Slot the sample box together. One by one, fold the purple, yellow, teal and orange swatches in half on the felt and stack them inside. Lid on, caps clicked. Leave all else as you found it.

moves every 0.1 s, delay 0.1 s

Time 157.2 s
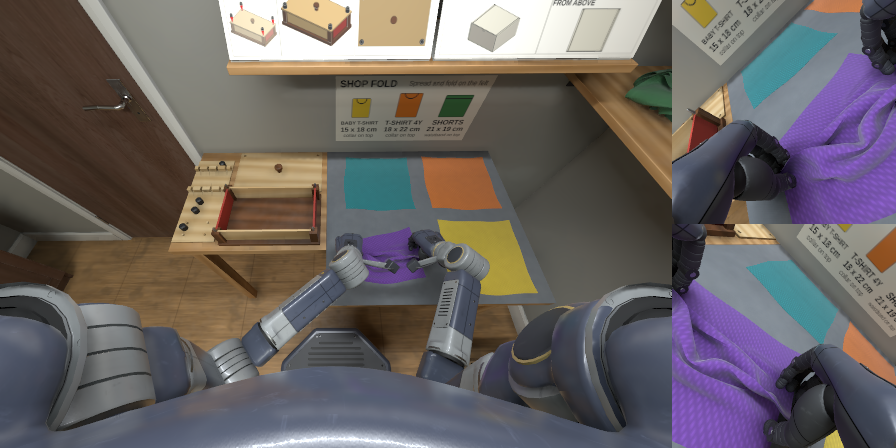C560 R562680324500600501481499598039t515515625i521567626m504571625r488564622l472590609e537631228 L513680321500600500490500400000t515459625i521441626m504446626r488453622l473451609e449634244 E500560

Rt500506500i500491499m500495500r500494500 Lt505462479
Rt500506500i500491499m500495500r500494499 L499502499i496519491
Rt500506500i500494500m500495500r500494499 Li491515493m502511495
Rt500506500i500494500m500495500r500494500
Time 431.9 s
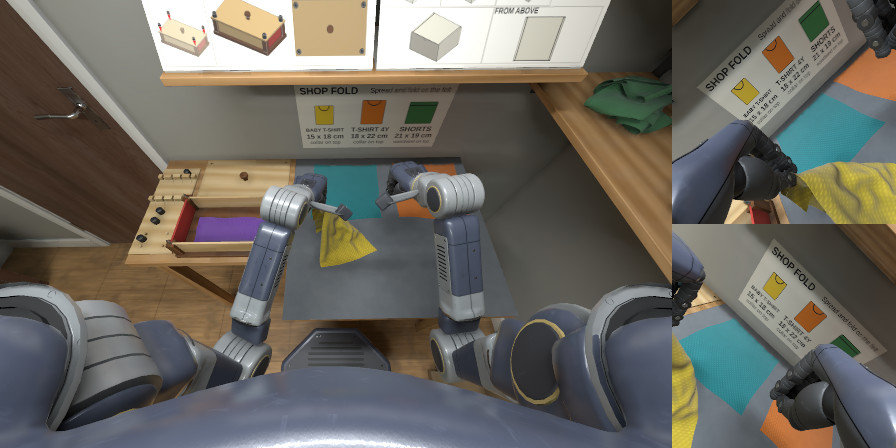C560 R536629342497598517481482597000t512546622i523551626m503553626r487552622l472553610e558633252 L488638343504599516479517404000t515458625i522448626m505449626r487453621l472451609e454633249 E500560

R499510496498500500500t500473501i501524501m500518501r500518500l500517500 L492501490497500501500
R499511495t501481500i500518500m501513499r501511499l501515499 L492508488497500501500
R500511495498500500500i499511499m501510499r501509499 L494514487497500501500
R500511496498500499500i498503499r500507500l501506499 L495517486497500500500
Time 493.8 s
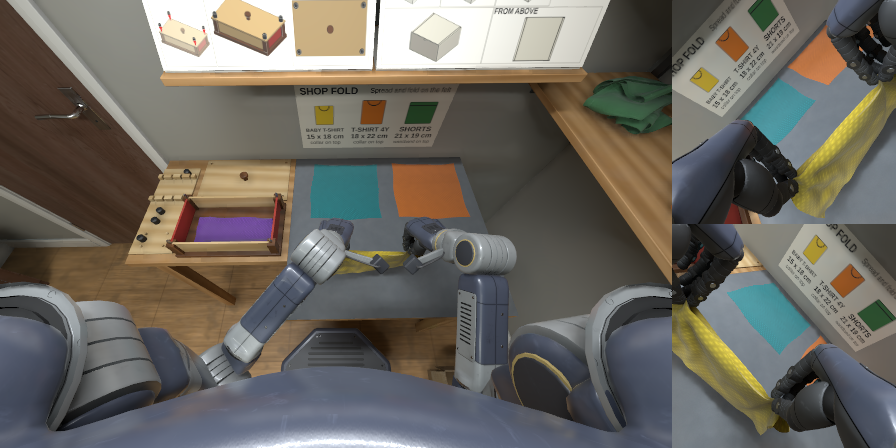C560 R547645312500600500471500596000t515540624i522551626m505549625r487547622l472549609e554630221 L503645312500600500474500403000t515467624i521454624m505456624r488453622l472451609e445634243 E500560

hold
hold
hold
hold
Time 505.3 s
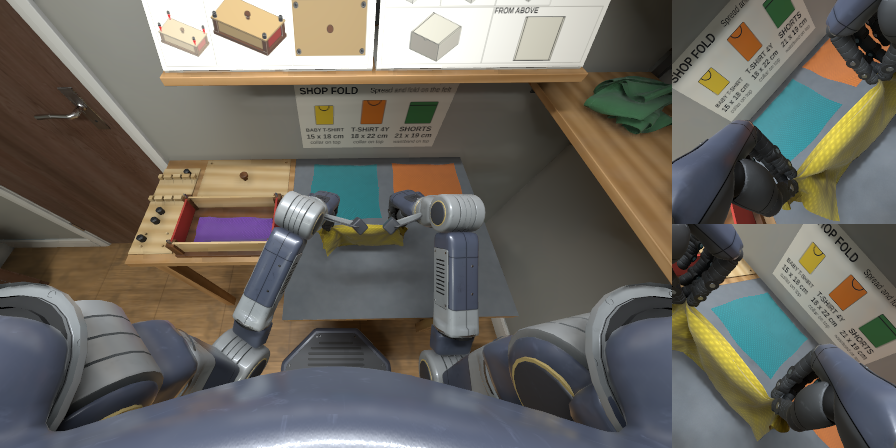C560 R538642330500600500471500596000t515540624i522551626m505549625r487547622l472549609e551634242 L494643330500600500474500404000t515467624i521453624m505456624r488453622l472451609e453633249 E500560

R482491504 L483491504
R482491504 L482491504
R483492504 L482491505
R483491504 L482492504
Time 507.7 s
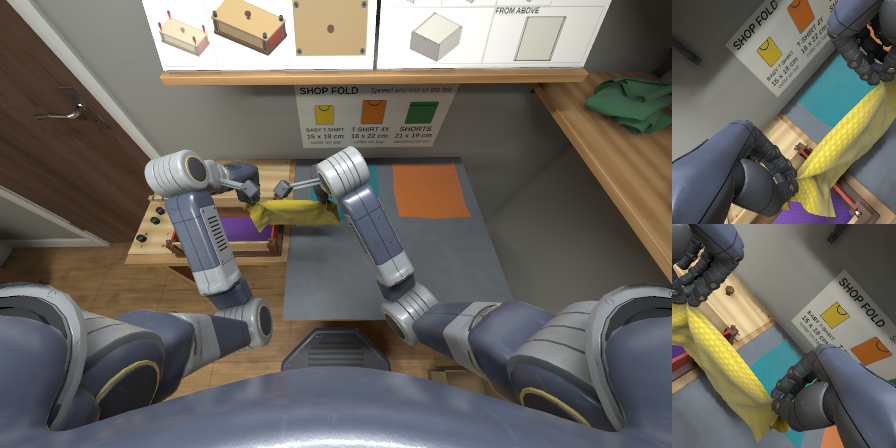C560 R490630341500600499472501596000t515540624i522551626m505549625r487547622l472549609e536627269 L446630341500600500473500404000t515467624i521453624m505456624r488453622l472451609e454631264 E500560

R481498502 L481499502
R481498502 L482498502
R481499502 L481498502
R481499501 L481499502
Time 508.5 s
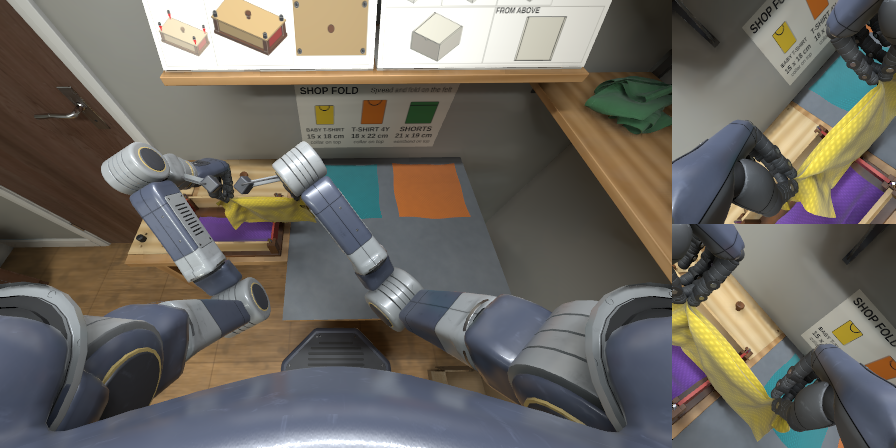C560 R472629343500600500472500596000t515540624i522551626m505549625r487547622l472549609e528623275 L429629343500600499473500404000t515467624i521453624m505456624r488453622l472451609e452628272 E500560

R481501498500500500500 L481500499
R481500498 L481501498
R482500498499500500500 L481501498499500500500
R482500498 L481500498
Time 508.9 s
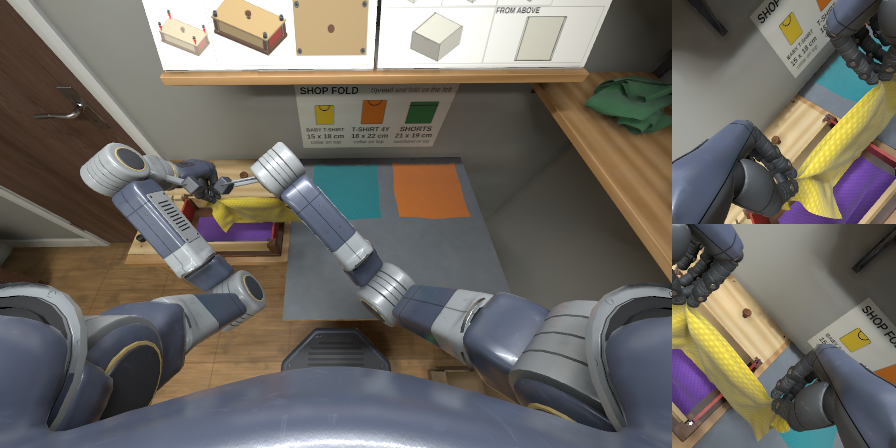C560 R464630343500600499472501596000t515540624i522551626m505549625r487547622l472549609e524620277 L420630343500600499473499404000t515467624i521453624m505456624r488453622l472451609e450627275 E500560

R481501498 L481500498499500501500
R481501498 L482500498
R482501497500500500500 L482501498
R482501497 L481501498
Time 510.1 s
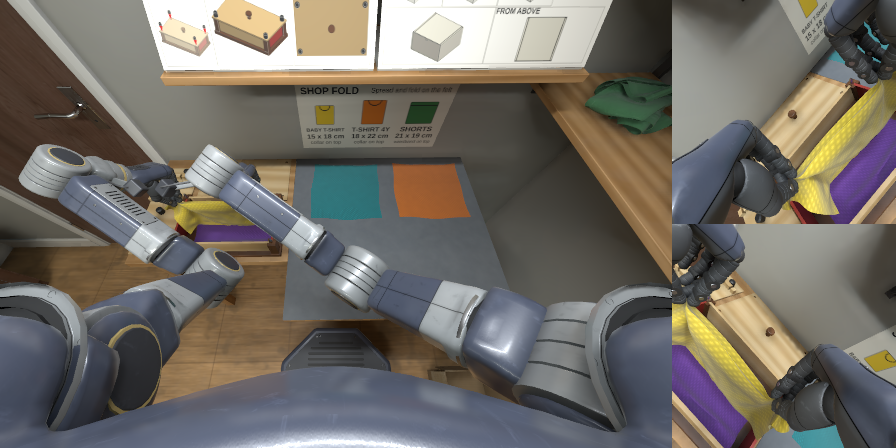C560 R438632341501600497473503596000t515540624i522551626m505549625r487547622l472549609e510608280 L394632342499600497472497404000t515467624i521453624m505456624r488453622l472451609e438621285 E500560

R488500498 L488500498499500500500
R493500498500501500500 L493499498
hold
L501499499
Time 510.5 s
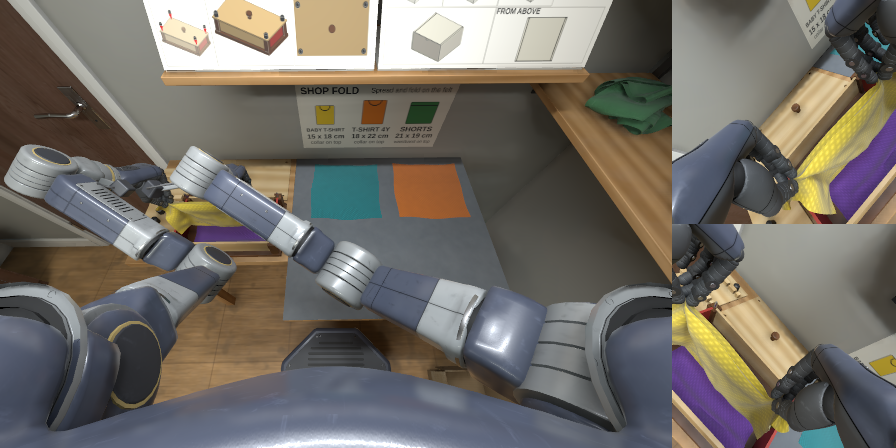C560 R433632341501600497473504596000t515540624i522551626m505549625r487547622l472549609e506604281 L389633341500600496472496404000t515467624i521453624m505456624r488453622l472451609e435619287 E500560

hold
hold
hold
hold
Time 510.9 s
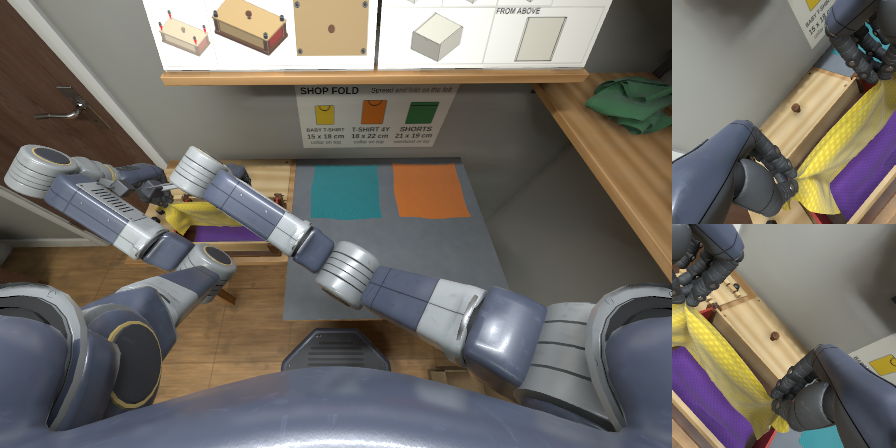C560 R433632341501600497473503596000t515540624i522551626m505549625r487547622l472549609e506604281 L389633341500600496472496404000t515467624i521453624m505456624r488453622l472451609e435619287 E500560

R502499499 L502499499
hold
L502498499
hold
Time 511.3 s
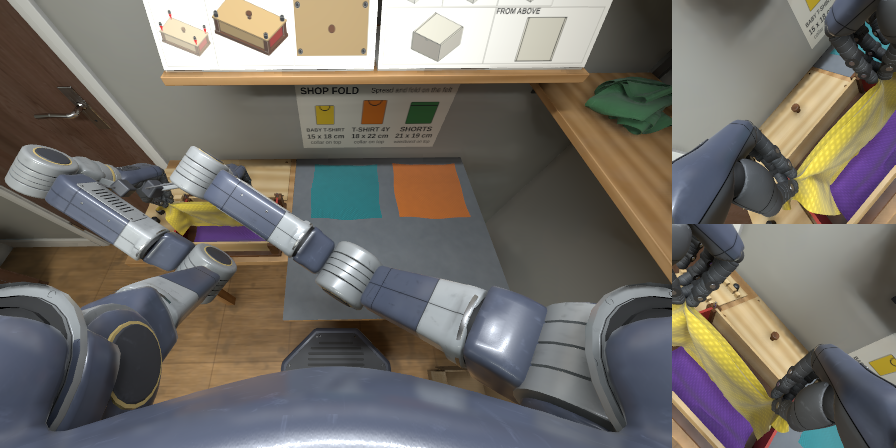C560 R433632341501600497473503596000t515540624i522551626m505549625r487547622l472549609e506604281 L390633341500600496472496404000t515467624i521453624m505456624r488453622l472451609e435619287 E500560

hold
hold
hold
hold
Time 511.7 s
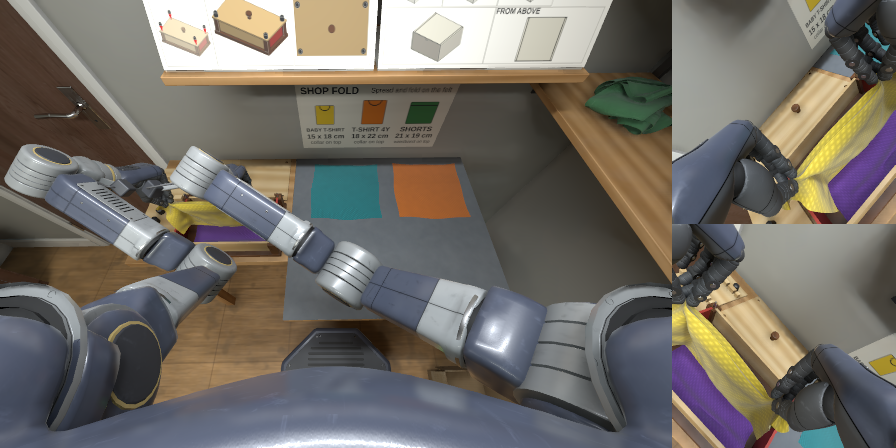C560 R433632341501600497473503596000t515540624i522551626m505549625r487547622l472549609e506604281 L390632341500600496472496404000t516467624i521453624m505456624r488453622l472451609e435619287 E500560

hold
hold
hold
hold
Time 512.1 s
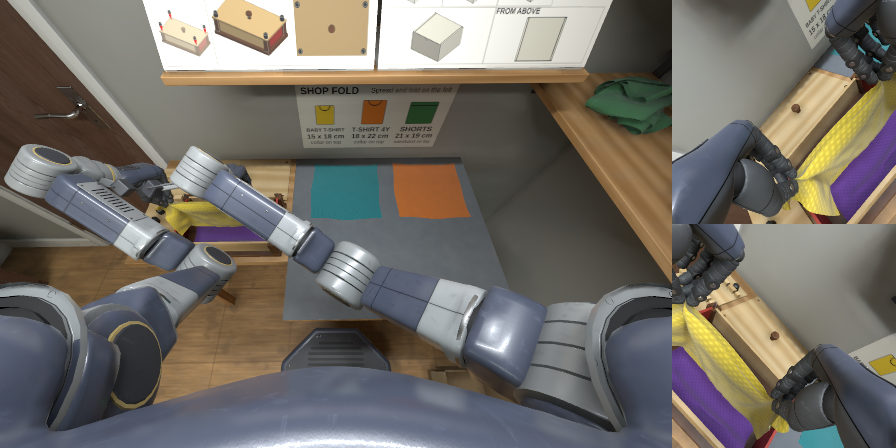C560 R433632341501600497473503596000t515540624i522551626m505549625r487547622l472549609e506604281 L390632341500600496472496404000t516467624i521453624m505456624r488453622l472451609e435619287 E500560

hold
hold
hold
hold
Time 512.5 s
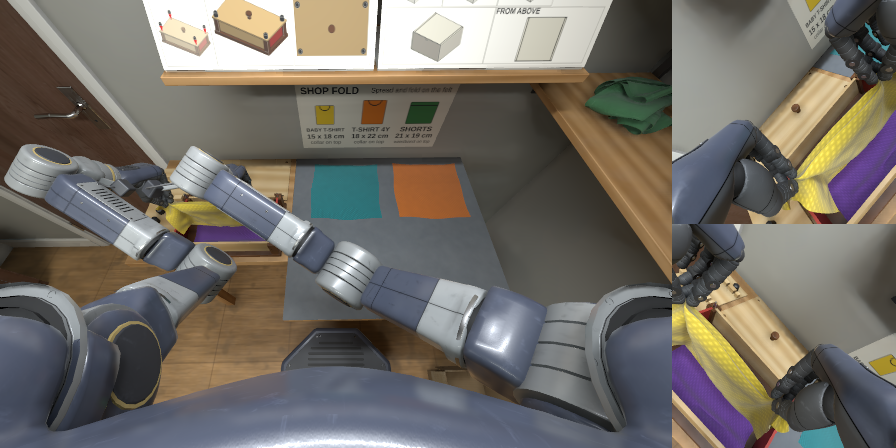C560 R433632341501600497473503596000t515540624i522551626m505549625r487547622l472549609e506604281 L390632341500600496472496404000t516467624i521453624m505456624r488453622l472451609e435619287 E500560

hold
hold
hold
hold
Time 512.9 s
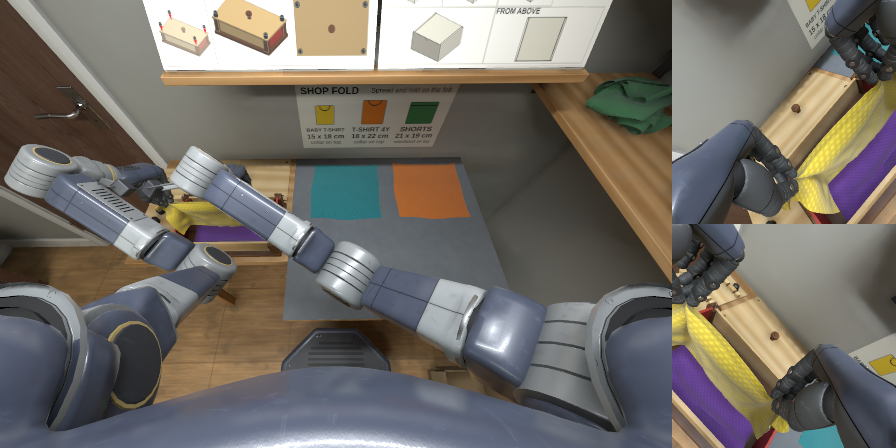C560 R433632341501600497473503596000t515540624i522551626m505549625r487547622l472549609e506604281 L390632341500600496472496404000t516467624i521453624m505456624r488453622l472451609e435619287 E500560

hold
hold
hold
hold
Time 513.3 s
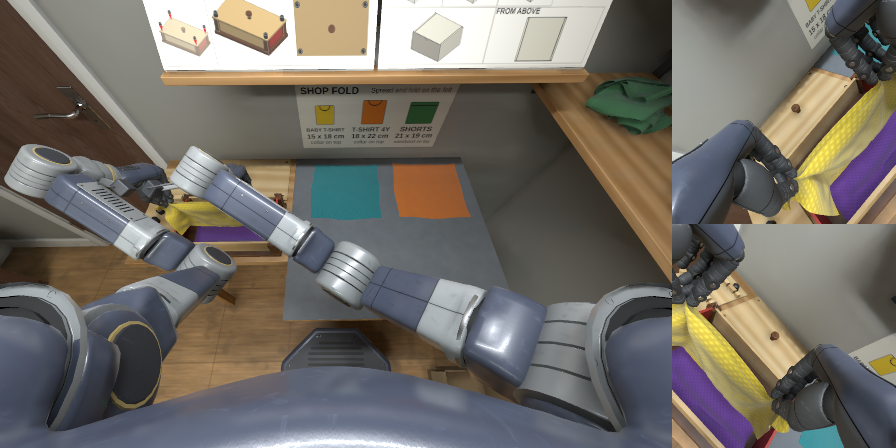C560 R433632341501600497473503596000t515540624i522551626m505549625r487547622l472549609e506604281 L390632341500600496472496404000t515467624i521453624m505456624r488453622l472451609e435619287 E500560

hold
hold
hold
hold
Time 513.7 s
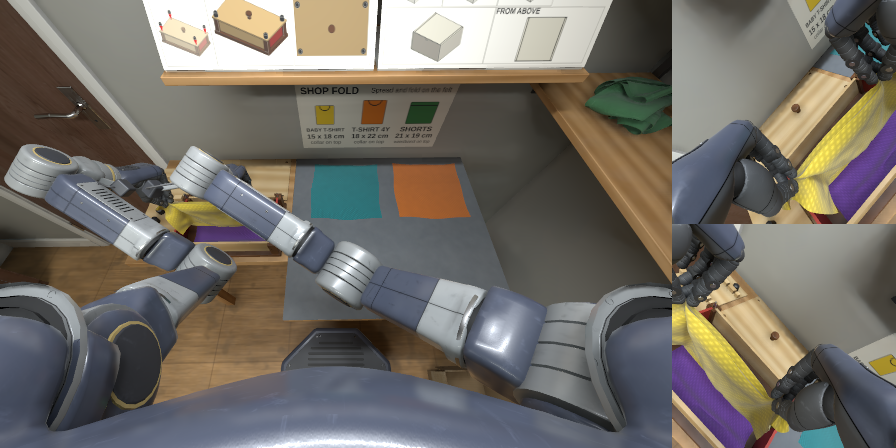C560 R433632341501600497473503596000t515540624i522551626m505549625r487547622l472549609e506604281 L390632341500600496472496404000t516467624i521453624m505456624r488453622l472451609e435619287 E500560

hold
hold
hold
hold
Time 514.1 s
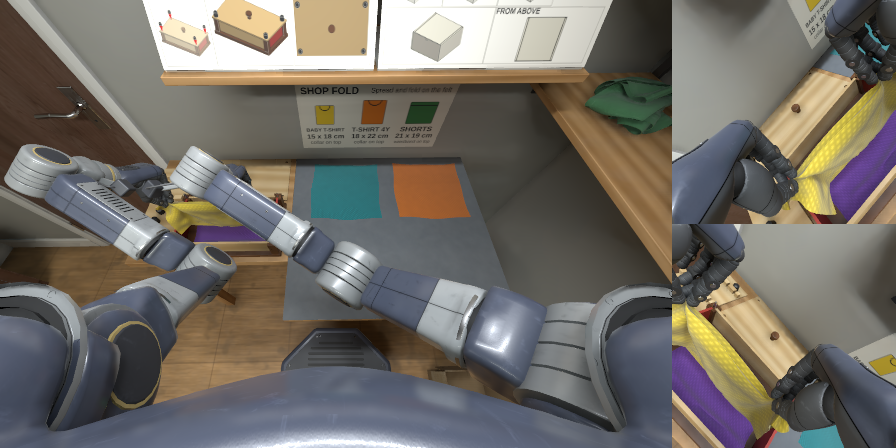C560 R433632341501600497473503596000t515540624i522551626m505549625r487547622l472549609e506604281 L390632341500600496472496404000t516467624i521453624m505456624r488453622l472451609e435619287 E500560

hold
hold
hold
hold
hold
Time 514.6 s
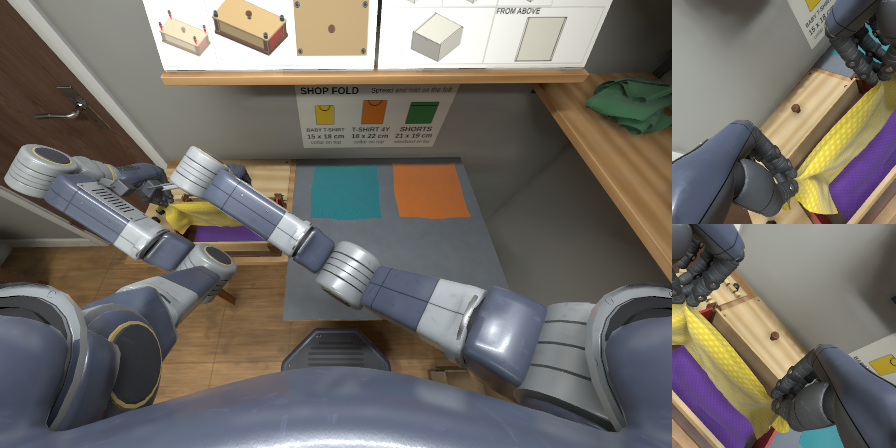C560 R433632341501600497473503596000t515540624i522551626m505549625r487547622l472549609e506604281 L390632341500600496472496404000t516467624i521453624m505456624r488453622l472451609e435619287 E500560

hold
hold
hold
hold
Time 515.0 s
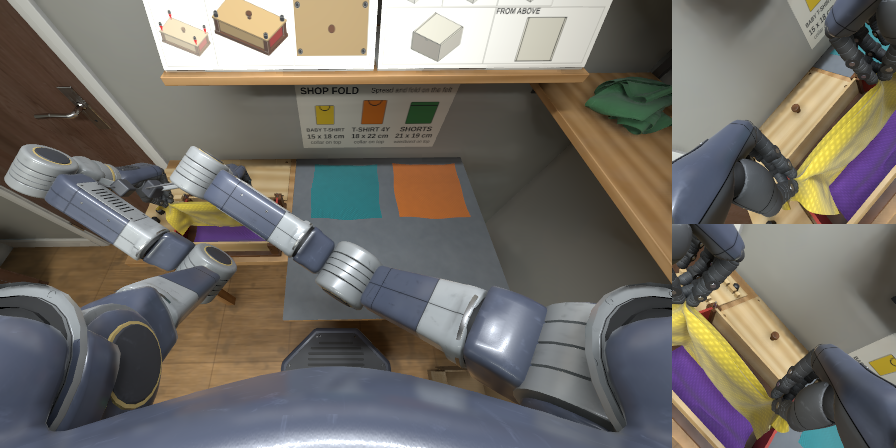C560 R433632341501600497473503596000t515540624i522551626m505549625r487547622l472549609e506604281 L390632341500600496472496404000t516467624i521453624m505456624r488453622l472451609e435619287 E500560

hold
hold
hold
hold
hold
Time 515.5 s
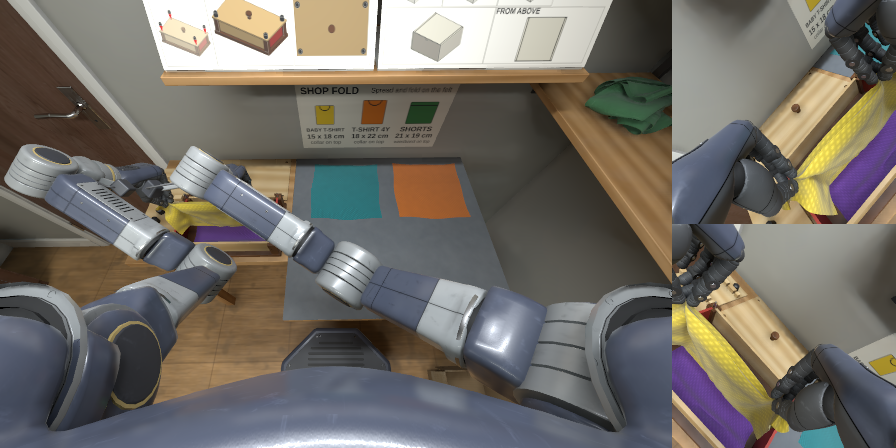C560 R433632341501600497473503596000t515540624i522551626m505549625r487547622l472549609e506604281 L390632341500600496472496404000t516467624i521453624m505456624r488453622l472451609e435619287 E500560

R501501499 L501501499
R502503498 L501504498
R502506498 L502506498
R501507498 L502507497
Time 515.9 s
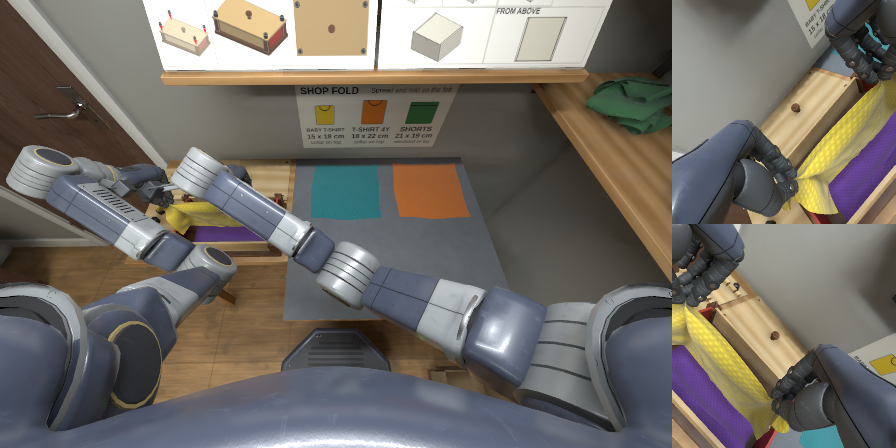C560 R433633341501600497473504596000t515540624i522551626m505549625r487547622l472549609e506605280 L390633341500600496472496404000t515467624i521453624m505456624r488453622l472451609e435619286 E500560

R502509497 L501508497
R502509496 L501508497
R501508496 L501508496
R501507496 L501507496
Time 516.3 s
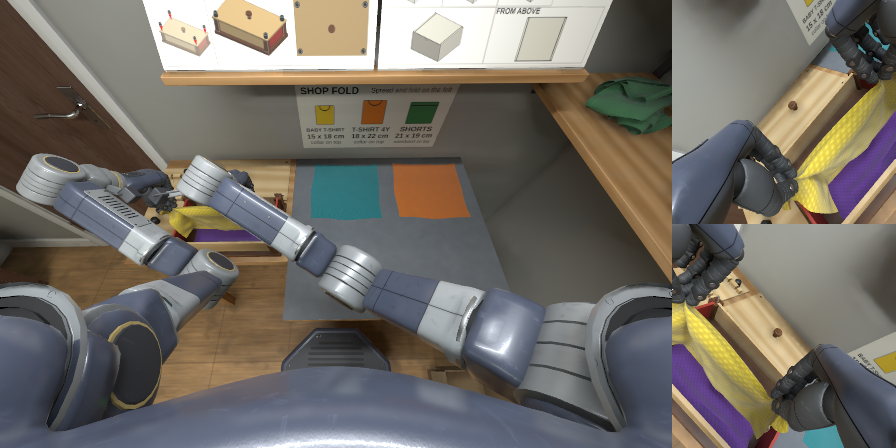C560 R433637340501600497473504596000t515540624i522551626m505549625r487547622l472549609e507606280 L390637341500600496472496404000t516467624i521453624m505456624r488453622l472451609e436621284 E500560

R502507495499500500500 L501507495
R502507494 L502507494
R501506493 L502506493499500501500
R501505493 L502505493
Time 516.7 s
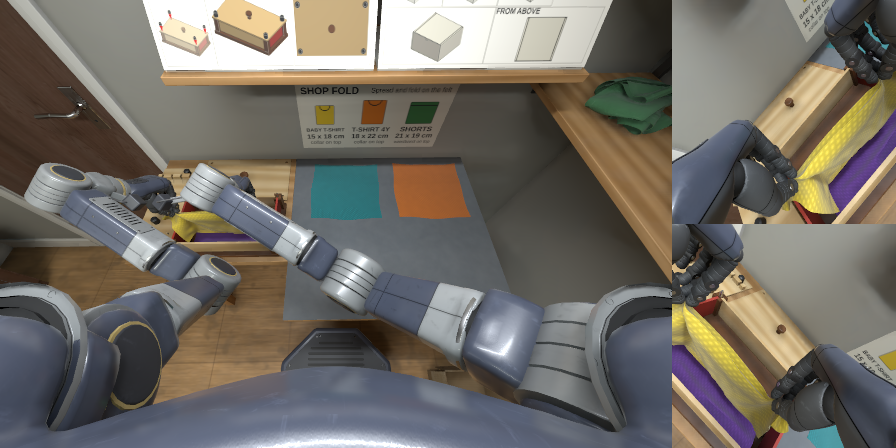C560 R434641338501600496473505596000t515540624i522551626m505549625r487547622l472549609e508608278 L390641339500600496472496404000t515466623i521453625m505456624r488453622l472451609e437623282 E500560

R502506493499500500500 L501505493
R502506492 L501505493
R501506492499500500500 L501506492499500500500
R501506493 L501506492
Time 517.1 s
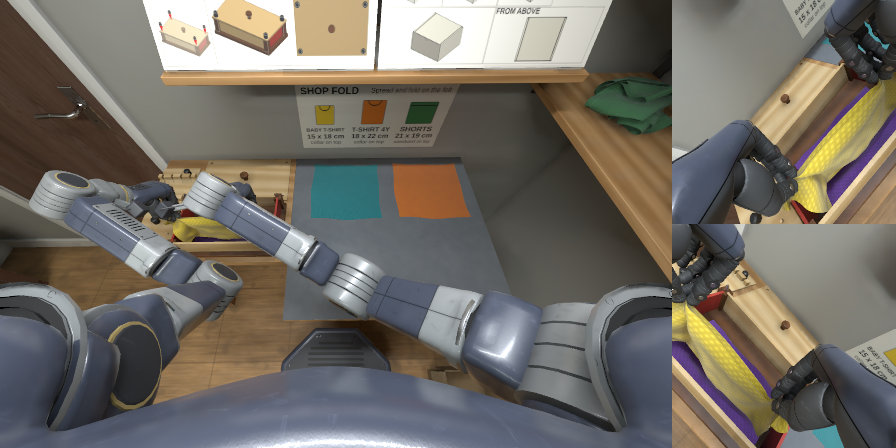C560 R434643336501600495473505596000t515540624i522551626m505549625r487547622l472549609e509610277 L390643336499600495472495404000t515466623i521453625m505456624r488453622l472451609e438624279 E500560

R501506493 L501506492499500500500
R501506492499500499500 L502506493
R502505493 L502505494
R502503496 L501503496499500501500
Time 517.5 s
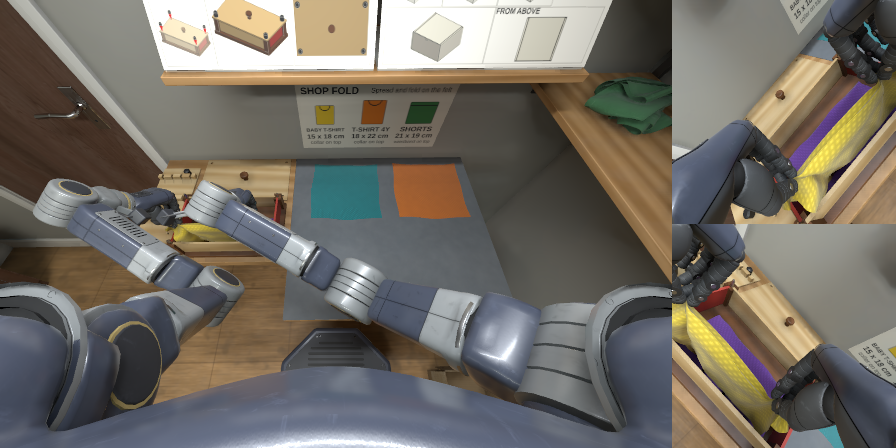C560 R434646333502600494473507596000t515540624i522551626m505549625r487547622l472549609e509611276 L390647333499600494472493404000t515466623i521453625m505456624r488453622l472451609e439626277 E500560

R501501498
L501499499500500500500
hold
hold
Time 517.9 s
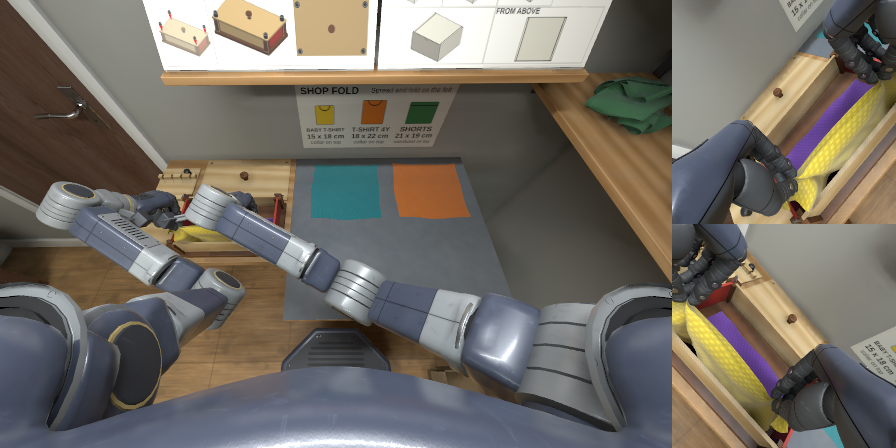C560 R434648332503600493473507596000t515540624i522551626m505549625r487547622l472549609e509611275 L390648332499600493472493404000t515466623i521453625m505456624r488453622l472451609e439626276 E500560

hold
hold
hold
hold
hold
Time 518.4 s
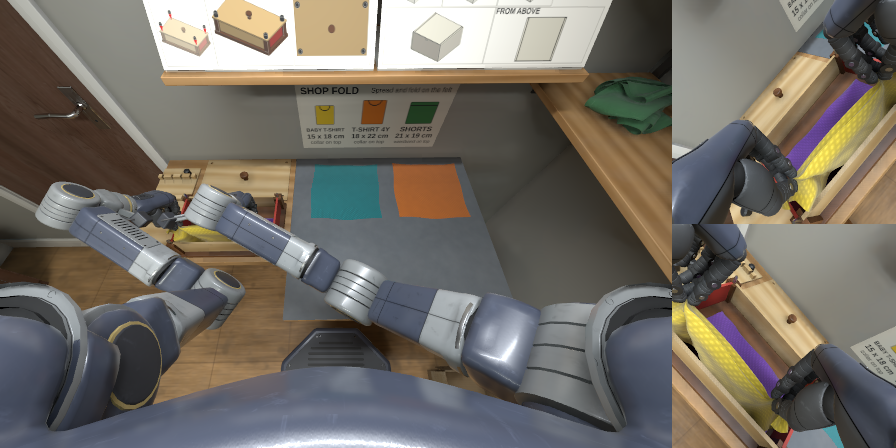C560 R434647332503600493473507596000t515540624i522551626m505549625r487547622l472549609e509611275 L390648332499600493472493404000t515466623i521452625m505456624r488453622l472451609e439626276 E500560

hold
hold
hold
hold
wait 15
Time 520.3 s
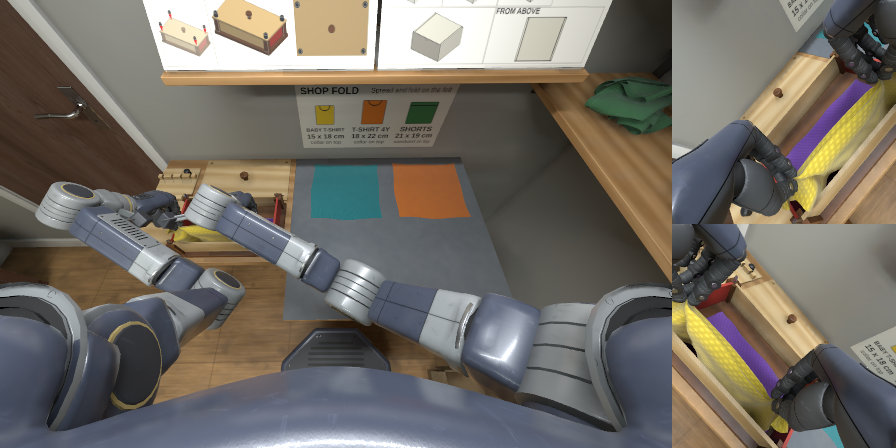C560 R434648332503600493473507596000t515540624i522551626m505549625r487547622l472549609e509611275 L390648332499600493472493404000t515466623i521453625m505456624r488453622l472451609e439626276 E500560

hold
hold
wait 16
R502501500 L501502499
R502504501 L501504500501500500500
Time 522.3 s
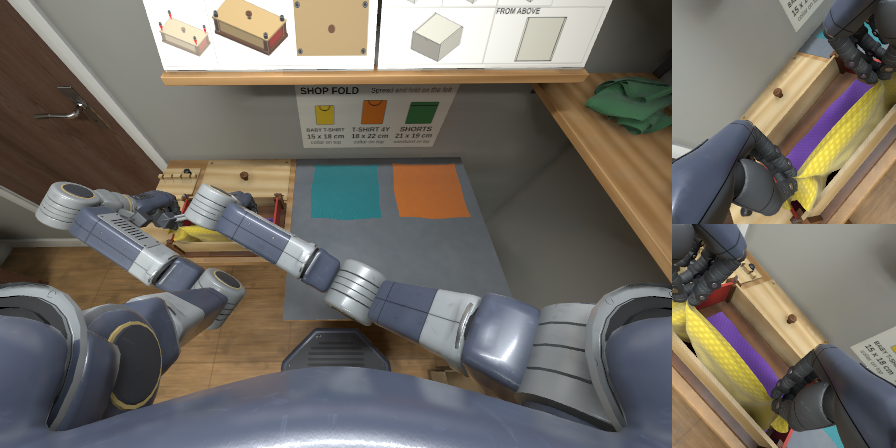C560 R434647332503600493473507596000t515540624i522551626m505549625r487547622l472549609e509611275 L390648332499600493472493404000t515465623i521452625m505456624r488453622l472451609e439626276 E500560

R502507502501500501500 L502506502
R502508503502500501500 L502508504501500500500
R502508505 L502508506502500500500
R502507507502500500500 L502507507502500499500
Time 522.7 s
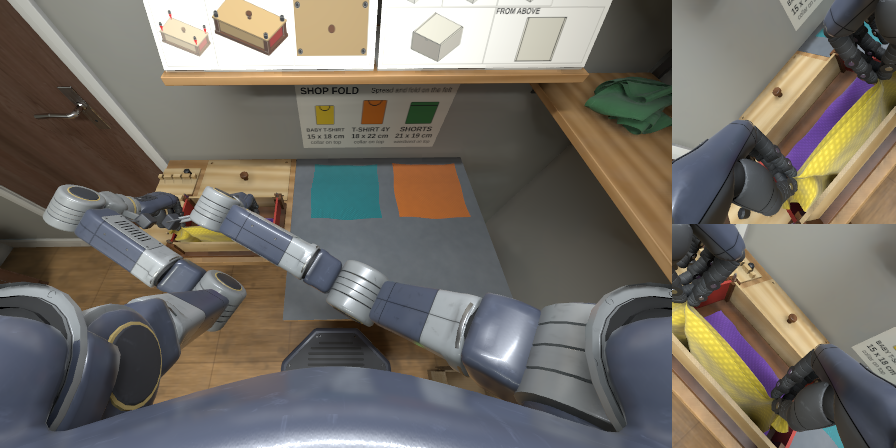C560 R434650333502600495473506596000t515540624i522551626m505549625r487547622l472549609e510612275 L391651334499600494472494404000t515465623i521452625m505456624r488453622l472451609e440626275 E500560

R502506508502500501500 L502507507502500499500
R502506508502500501500 L502506508502500500500
R503507508502500501500 L502506508502500500500
R502506507 L502505508502500500500
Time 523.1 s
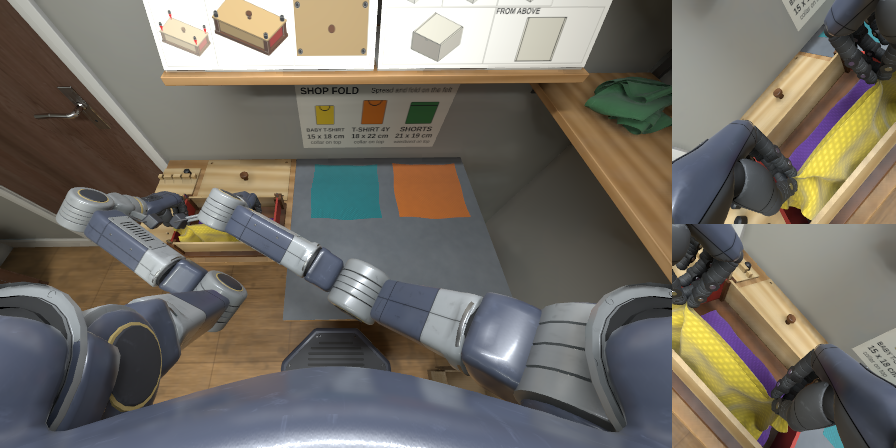C560 R434654337501600497473503596000t515540624i522551626m505549625r487547622l472549609e511612276 L391654337500600497472497404000t515465623i521452625m505456624r488453622l472451609e440627275 E500560

R502506507502500500500 L502505508502500500500
R502505507 L502506507502500500500
R502506507503500501500 L501506506503500499500
R502505506504500502500 L501506506504500499500
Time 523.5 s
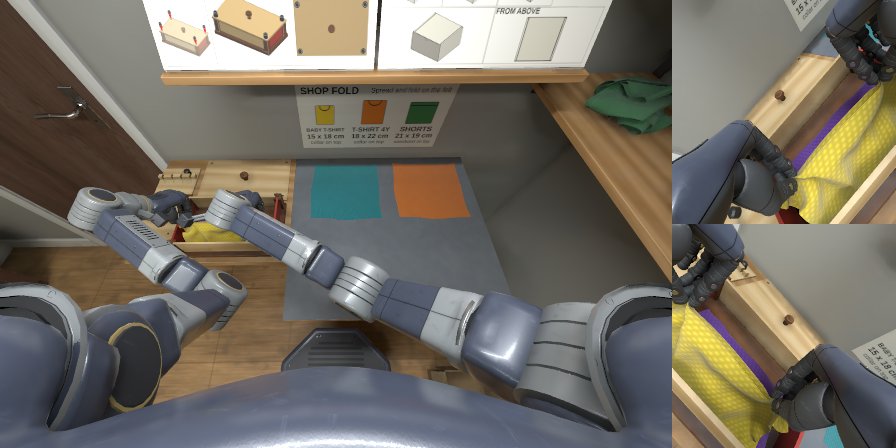C560 R435657341501600499473501596000t515540624i522551626m505549625r487547622l472549609e511612277 L391657341500600499472499404000t515465623i521452625m505456624r488453622l472451609e440626276 E500560

R502506505505500501500 L501505506505500499500
R502506505505500501500 L502505505504500499500
R502506506504500502500 L501505505504500499500
R502505506504500502500 L501505506505500499500
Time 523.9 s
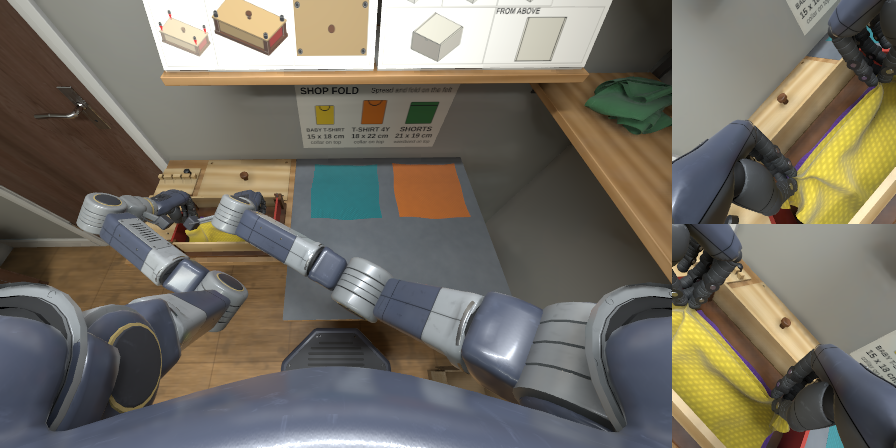C560 R435660344499600506473494596000t515540624i522551626m505549625r487547622l472549609e512613277 L392660344502600505472505404000t515465623i521452625m505455624r488453622l472451609e441627275 E500560

R502505505505500501500 L501506505505499499500
R501506505505500501500 L501506505504499499500
R502507505504500501500 L501506505504500499500
R502506505504500501500 L501506505505500499500
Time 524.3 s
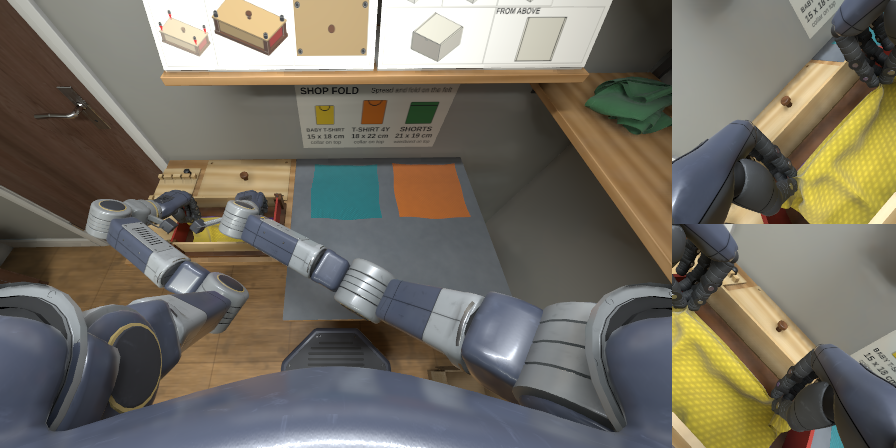C560 R435662347497599512473487596000t515540624i522551626m505549625r487547622l472549609e514614277 L392663348504599511473512405000t515465623i521452625m505456624r488453622l472451609e441627275 E500560

R502506505504500502500 L501506505505500499500
R502507504504500502500 L502506504504500499500
R502507504505500501500 L501507504504500499500
R502507504505500501500 L501508504504500499500
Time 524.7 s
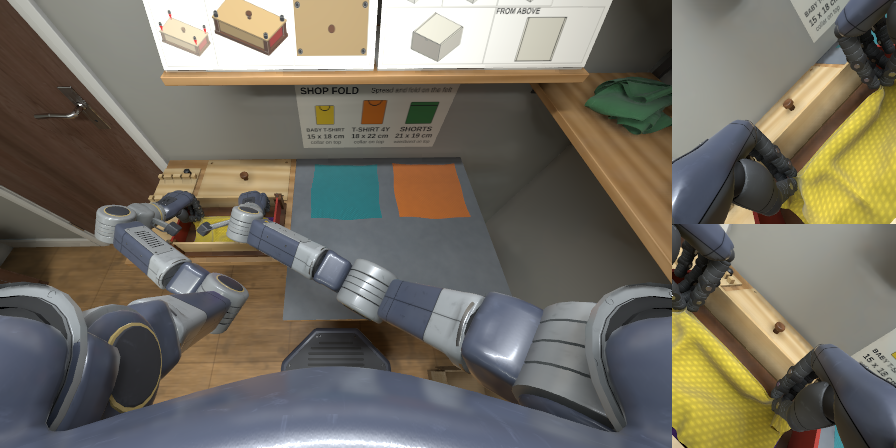C560 R436666350495598518474482595000t515540624i522551626m505549625r487547622l472549609e515614277 L392666350506598518473519406000t515465623i521452625m505456624r488453622l472451609e441627274 E500560

R501508505504500502500 L501508504504500499500
R502508505504500502500 L502507504505500499500
R502507505505500501500 L501507505505500499500
R502507504505500501500 L502508504504500499500
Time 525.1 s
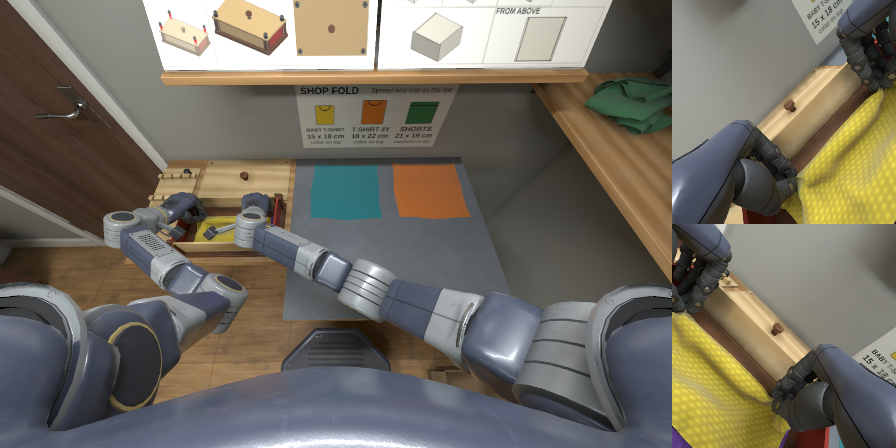C560 R436669353493597524474475593000t515540624i522551626m505549625r487547622l472549609e515615277 L392670353508597524473525407000t515465623i521453625m505456624r488453622l472451609e441627274 E500560

R501506503504500501500 L501506503503500500500
R502504502 L501504502502500500500
R501501500501500501500 L501501501502500500500
hold
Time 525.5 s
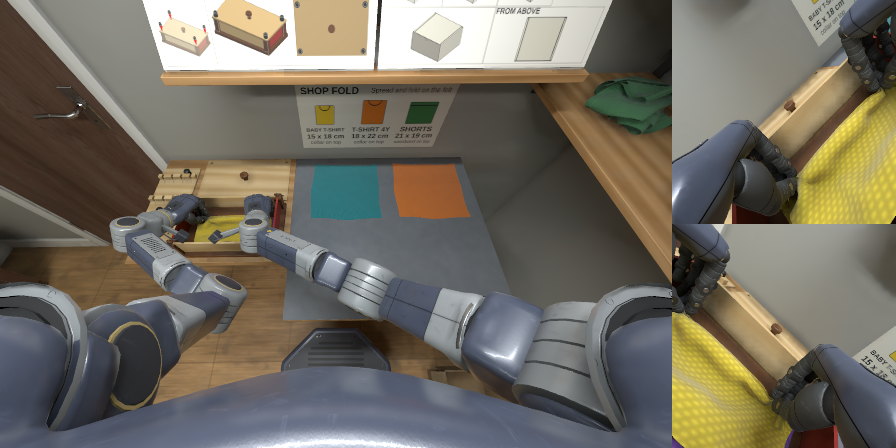C560 R436672355492595529474470592000t515540624i522551626m505549625r487547622l472549609e515614277 L392673355509595528473530408000t515465623i521453625m505456624r488453622l472451609e440627274 E500560

hold
hold
hold
hold
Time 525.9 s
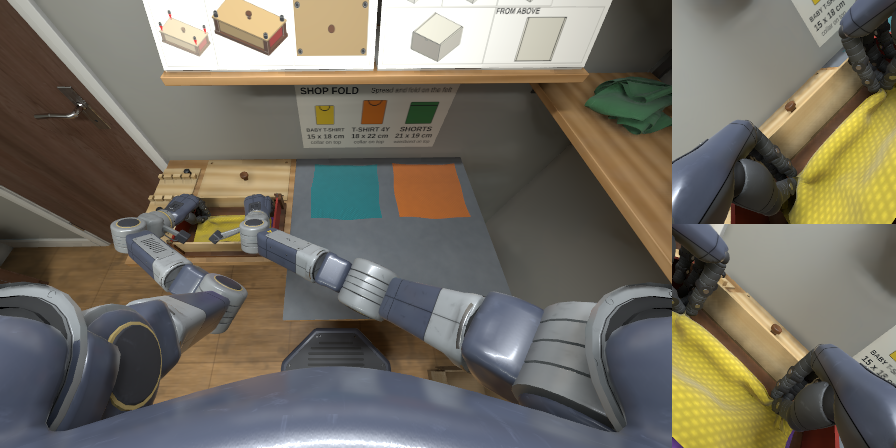C560 R436673355492595529474469592000t515540624i522551626m505549625r487547622l472549609e515614277 L392673355509595529473531409000t515465623i521453625m505455624r488453622l472451609e440627274 E500560

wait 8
Lt504469486
Rt503526487i498486493m500494496r500502500l500502500 Lt503475490i499513493m499503497r500497500l500497500
R501499500t501510496i499497498m499502499r500506500l499506500 L501499500t501488497i500498500m499494500r500493500l500495500
Rt500498500i499506500m499507500r500508500l500509500 Lt500497501i501490502m499489501r500489501l500491501
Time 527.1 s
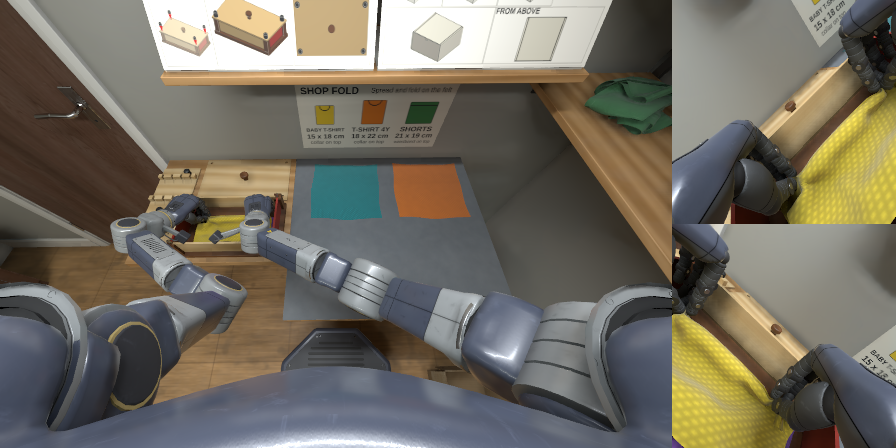C560 R436673355492595529474469592000t515540624i523551625m505550625r488548622l472550609e515614277 L392673355509595529473531409000t515464623i519452625m504454624r488452622l472450609e440627274 E500560

Rt500496501m499507500r500508500l500508500 Lt501500501i502492500m500489501r500492500l501494500
Rt500495501i498505499m500506500 Lt500502502i501494500m500492501l500494500
Rt500494501i499505500m500505501r500505500l501505500 Lt500504501i500496499m500495500r500497499l500495500
R501498499t500497500i500503500m500503500
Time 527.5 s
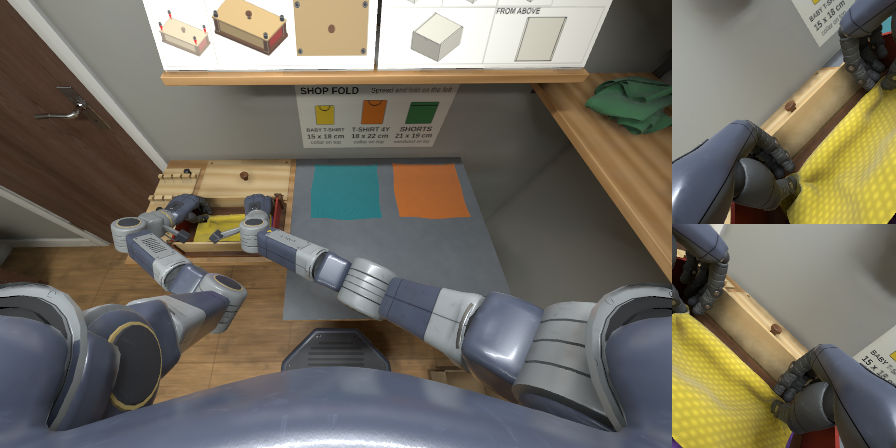C560 R436673355492595529474469592005t515537624i521557625m504558625r488557622l472559609e515614278 L392673355509595529473531409006t515463625i521443625m504442625r488443622l473442609e440627274 E500560

Rm500501500 L501498500i500499500m500499500r500498500
hold
Rt500498500i500502500m500502500r500503500l500502500 Lt500503499i500498500m500498500r500497500l500497500
R501499500l500502500 Lt500503500i500498500
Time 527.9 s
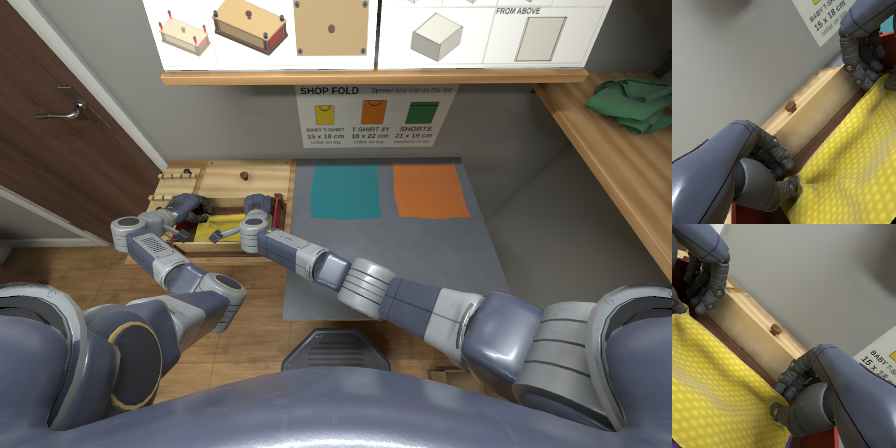C560 R436672355492595529474469592010t515535624i521559625m504559625r487560622l473562609e515614278 L392673356509595529473531409009t515465625i521441625m504440625r488441621l472439610e440627274 E500560

Rt500498500r500502500 Lr500498500
Rl500501500 L501499500
Rt500497500i500503500m500503500r500502500l500503500 Lt500503500i500497500m500497500r500497500l500497500
R501498500
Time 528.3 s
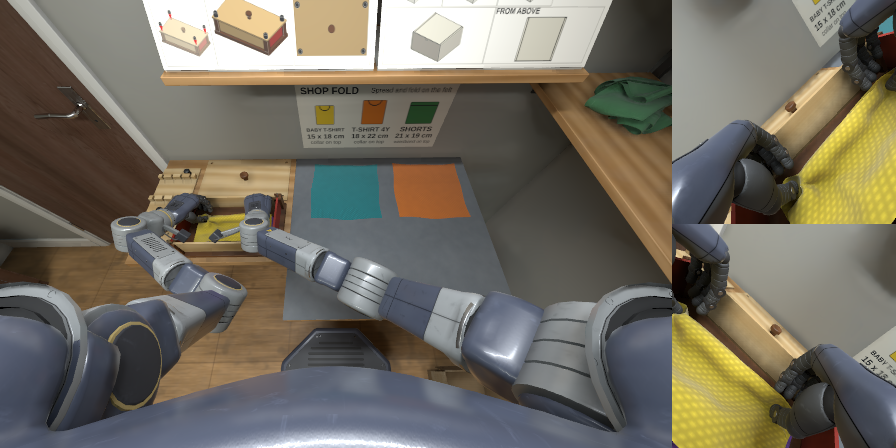C560 R436672355492595529474469592014t515532624i521561625m504561625r487562622l473564609e515614278 L393673356509595529473531409014t515468625i521439625m504439625r488438621l472436610e440627275 E500560

Rr500502500 L501498500
hold
Rt500497500i500503500m500502500r500503500l500503500 Lt500502500i500497500m500497500r500496501l500498500
Rm500502500 Lm500496500r500495501
R502499500i500502500l500502500 Lm500496501
